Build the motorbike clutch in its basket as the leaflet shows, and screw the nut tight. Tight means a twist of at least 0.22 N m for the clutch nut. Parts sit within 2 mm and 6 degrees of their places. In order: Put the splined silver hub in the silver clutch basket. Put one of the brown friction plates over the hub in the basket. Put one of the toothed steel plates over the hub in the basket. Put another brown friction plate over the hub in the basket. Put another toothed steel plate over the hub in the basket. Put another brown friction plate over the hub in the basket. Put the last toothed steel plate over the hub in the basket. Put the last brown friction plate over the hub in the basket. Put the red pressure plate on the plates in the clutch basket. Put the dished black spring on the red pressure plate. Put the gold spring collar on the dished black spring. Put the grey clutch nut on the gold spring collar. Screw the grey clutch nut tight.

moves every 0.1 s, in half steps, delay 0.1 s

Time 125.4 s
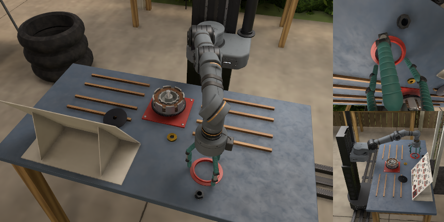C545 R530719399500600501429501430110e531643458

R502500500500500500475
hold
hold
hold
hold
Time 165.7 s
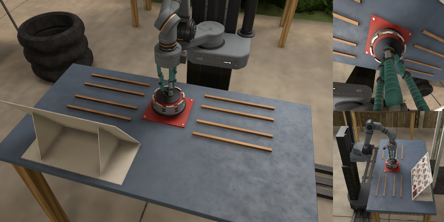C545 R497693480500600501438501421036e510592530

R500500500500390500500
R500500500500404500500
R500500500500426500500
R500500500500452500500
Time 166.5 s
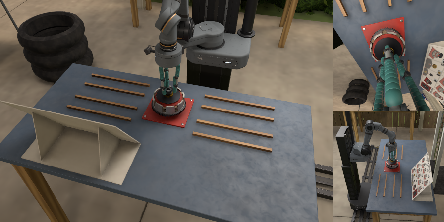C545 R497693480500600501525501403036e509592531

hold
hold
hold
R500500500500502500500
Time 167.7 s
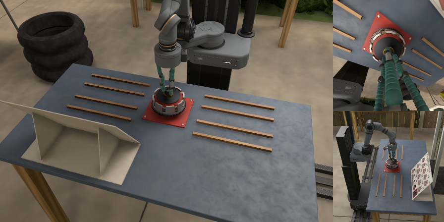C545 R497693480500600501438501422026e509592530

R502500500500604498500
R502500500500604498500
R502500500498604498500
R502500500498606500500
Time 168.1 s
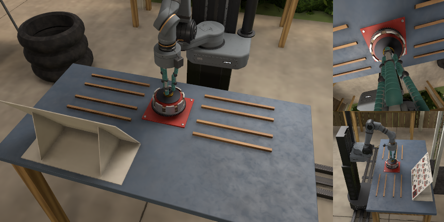C545 R497693480501600501401501490026e511592530

R502500498500602500500
R502500498500604498500
R502500498498604498500
R502500498498604500500
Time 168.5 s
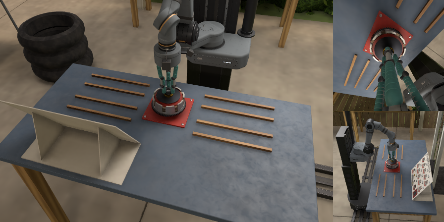C545 R497693480501600500423501564026e513591529

R502500498500604500500
R500500498500602498500
R500500498498604500500e510500500
R500500498498604500500
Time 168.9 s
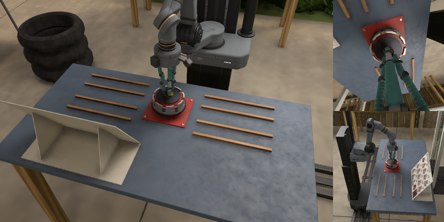C545 R497693480501600500491501600026e516591528

R500500498498604500500
R500500498500604500500
R500500498500604500500
R500500498498604500500
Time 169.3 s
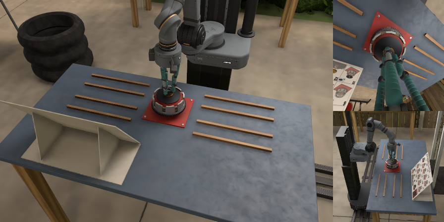C545 R497693480500600500565501576026e519591527

R500500498498604500500
R500500498498604500500
R500500498500602500500
R500500498500602500500
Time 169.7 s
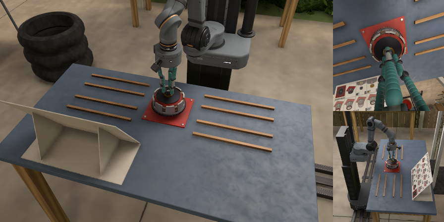C545 R497693480499600500600501498026e525591524

R500500500498604500500e512500492
R500500500498580500500
R500500500500536500500
R500500500500510500500
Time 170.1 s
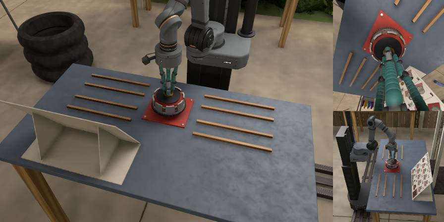C545 R497693480499600500584501446026e527591523

hold
hold
R500500500500500500514
R500500500500500500510
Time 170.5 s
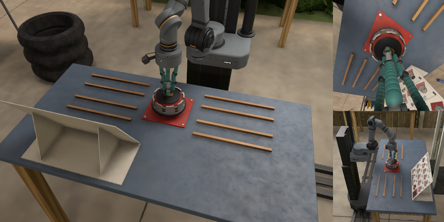C545 R497693480499600500583501445026e527591522

hold
hold
R500500500500474500500
R500500500500430500500
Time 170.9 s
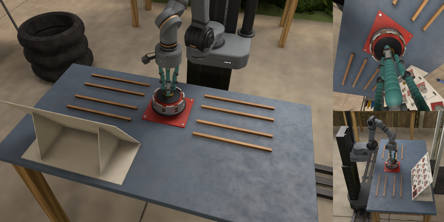C545 R497693480499600500585501447036e527591522

R498500500500402500500
R498500500500390500500
R500500500500388500500
R502500500500392500500
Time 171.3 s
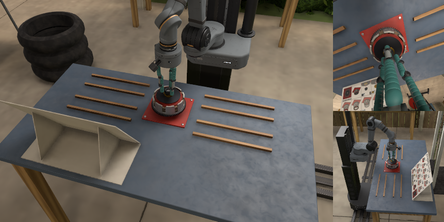C545 R497693480499600500598501518036e524591524

R502500500500390500500e476502516
R500500500500392500500
R498500500500392500500
R500500498500392498500
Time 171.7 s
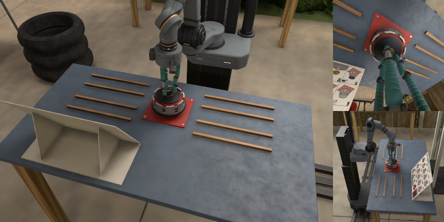C545 R497693480499600499552501585036e520591527

R500500498500392498500
R500500500500392500500
R500500502500392500500
R500500500500390500500
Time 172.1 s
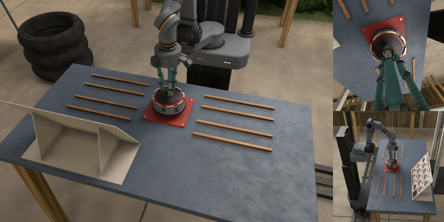C545 R497693480500600499472501596036e516591529

R500500500500390500500
R500500500500392500500
R500500500500392500500
R500500500500390500500
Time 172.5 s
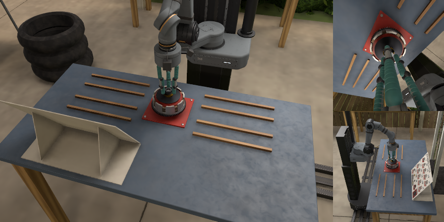C545 R497693480501600500410501544036e513592530

R500500500502390500500
R500500500502390500500
R500500500500390500500
R500500500500390500500
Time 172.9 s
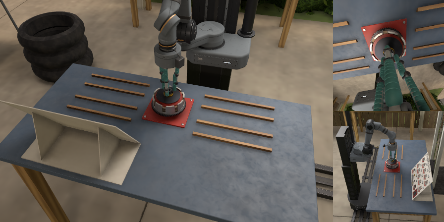C545 R497693480501600501407501462036e511592530

R500500500500392500500
R500500500500390500500
R500500500500402500500
R500500500500424500500
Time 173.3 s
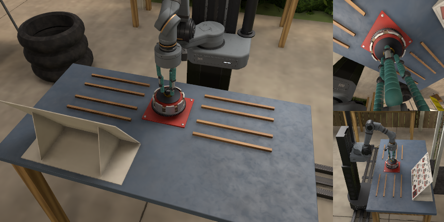C545 R497693480500600501464501407036e509592530

R500500500500452500500
R500500500500480500500
hold
hold
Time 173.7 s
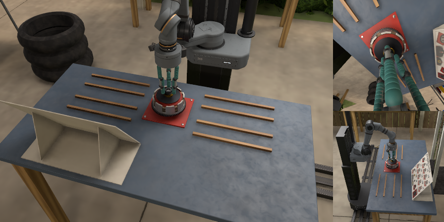C545 R497693480500600501494501400036e509593531

R500500500500500500479
hold
hold
hold
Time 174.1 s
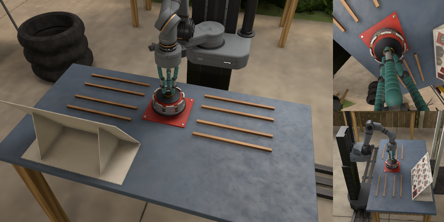C545 R497693480500600501494501400027e509593531

hold
hold
R502500500500526500500
R502500500500568500500
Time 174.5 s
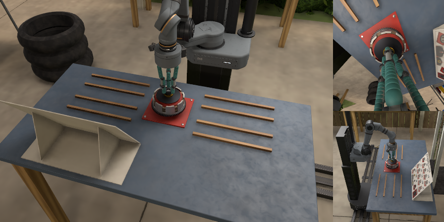C545 R497693480500600501492501400026e509593531

R502500500500596500500
R502500500500604500500
R502500500500606498500
R502500500500608498500e500500500
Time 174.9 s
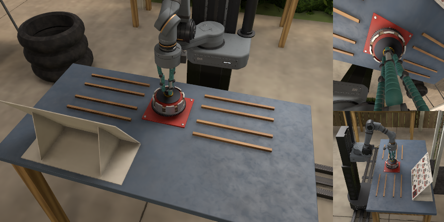C545 R497693480500600501428501430026e510592530

R502500500500606500500
R502500500498606498500
R502500500498606498500
R502500500500606500500
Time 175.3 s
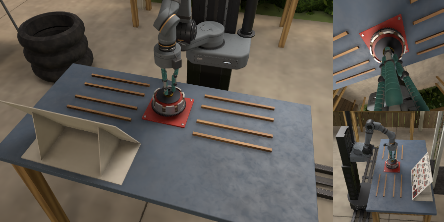C545 R497694480501600500400501504026e511592530

R502500498500608498500
R502500498500606498500
R502500498500606500500
R502500498498606500500
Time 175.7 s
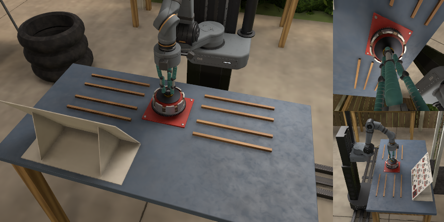C545 R497694480501600500434501575026e513592529

R502500498498606500500
R500500498498606500500
R500500498500606500500e510498496
R500500498498608500500
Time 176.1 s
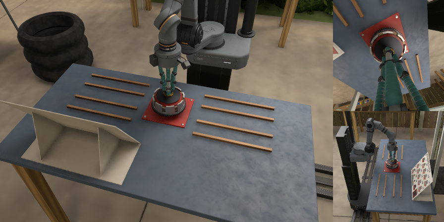C545 R497694480500600499509501600026e517591528

R500500498498608498500
R500500498498606500500
R500500498500606500500
R500500498500606500500
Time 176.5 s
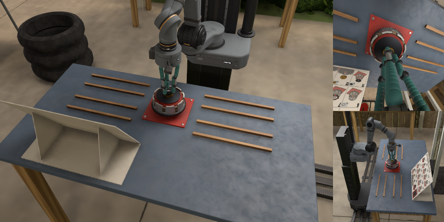C545 R497694480500600499578501562026e520591527

R500500498500606500500
R500500498498606500500
R500500500498606500500
R500500500500606500500
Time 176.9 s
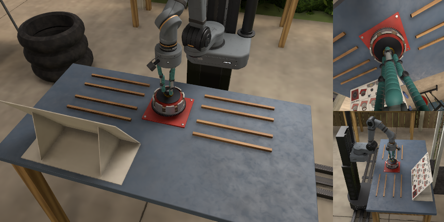C545 R497694480499600500599501486026e525591524

R500500500500582500500e506500492
R500500500500540500500
hold
hold
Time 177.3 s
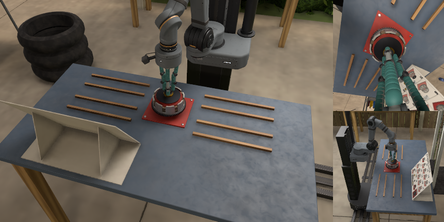C545 R497694480499600500581501442026e527591523

R500500500500500500514
R500500500500500500510
hold
hold
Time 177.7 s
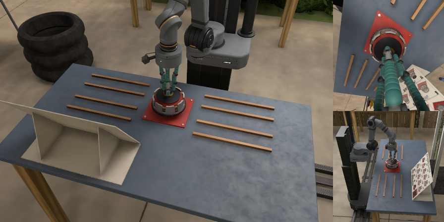C545 R497694480499600500581501442033e527591523

R500500500500492500500
R500500500500454500500
R500500500500412500500
R498500500500394500500
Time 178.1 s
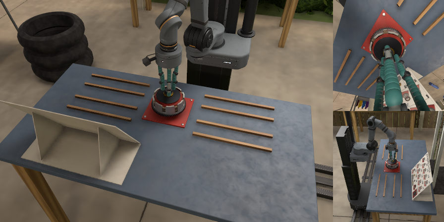C545 R497694480499600500593501463036e526591523

R498500500500390500500
R500500500500390500500
R502500500500390500500
R502500500500392500500
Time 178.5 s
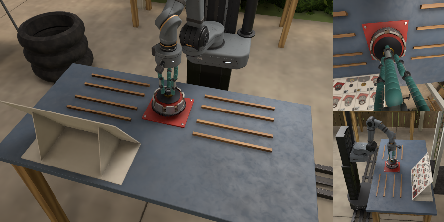C545 R497694480499600499590501544036e523591526

R500500498500390500500
R500500500500390500500
R500500500500390500500e474502512
R500500500500390500500
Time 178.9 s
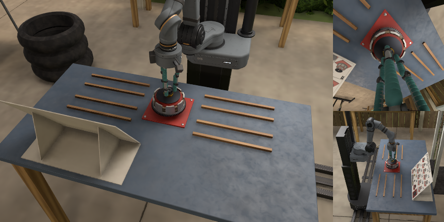C545 R497694480499600499527501596036e519591528

R500500500500390498500
R500500500500392498500
R500500500500392500500
R500500500500390500500
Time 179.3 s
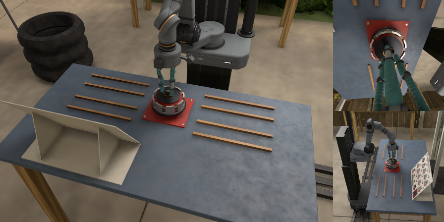C545 R497694480501600499447501585036e514591529

R500500500500392500500
R500500500500390500500
R500500500500390500500
R500500500500390500500
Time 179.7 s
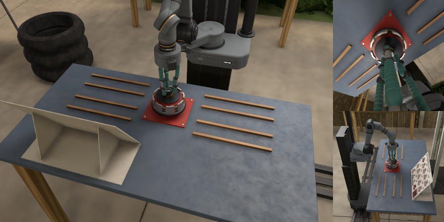C545 R497694480501600500401501517036e512592530

R500500500500392500500
R500500500502390500500
R500500500502390502500
R500500500500390500500
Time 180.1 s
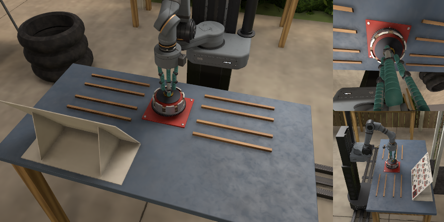C545 R497694480501600501421501438036e510592530

R500500500500394500500
R498500500500412500500
R500500500500438500500
R500500500500466500500
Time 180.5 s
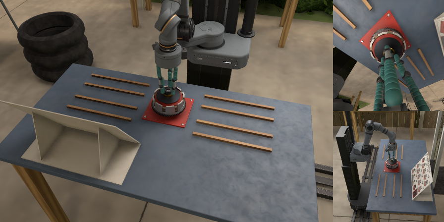C545 R497694480500600501481501402036e509593530

hold
hold
R500500500500502500479
hold
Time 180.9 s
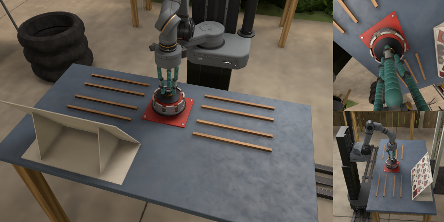C545 R497694480500600501491501400036e509593530

hold
hold
hold
hold
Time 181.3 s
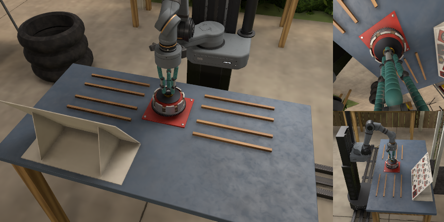C545 R497694480500600501490501400026e509593530

R502500500500506500500
R502500500500544500500
R502502500500584500500
R502502500500602500500
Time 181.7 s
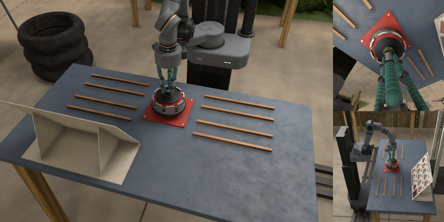C545 R497694480500600501468501405026e509593530

R502502500498606500500
R502502500498606498500
R502502500500606498500
R502502500500606498500e500500500
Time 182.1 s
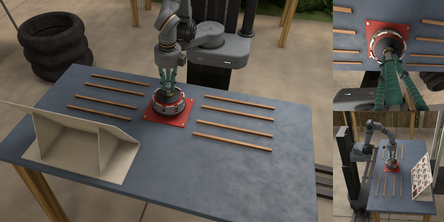C545 R497694480500600501410501457026e510592530

R502502500500606498500
R502502500500606498500
R502502498500606498500
R502502498498604498500
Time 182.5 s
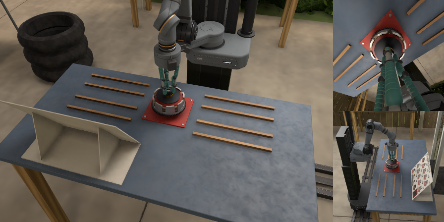C545 R497694480501600500407501536026e511592530

R502502498498604500500
R502502498500606500500
R502502498500606498500
R500502498498606498500
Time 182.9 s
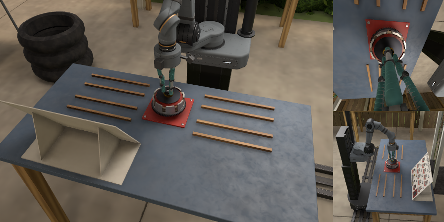C545 R497694480500600500460501592026e514591529

R500502498498606500500
R500500498500604500500
R500500498500606500500
R500500498500606500500
